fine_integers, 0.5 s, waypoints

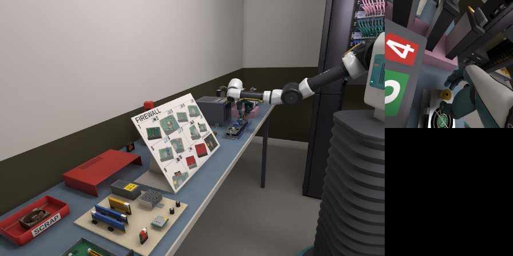R 485 -539 55, 0 0 -100, -65 -76 0, 34, tips 15 23 124, 23 72 126, 6 71 125, -10 40 65, -22 40 59. Base. Camera 563 854 479, 17 -92 -34, -99 -16 -6
48490,-53915,5498,29464,-10785,31,3369,1492,2274,12382,2347,7161,12555,612,7125,12521,-982,3978,6550,-2160,3951,5927,0,0,0

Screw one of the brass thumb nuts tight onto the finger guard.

48428,-53855,5416,31423,654,8,3407,1455,2170,12440,2349,7159,12512,609,7194,12504,-986,3984,6518,-2138,3940,5873,-13,2,-1
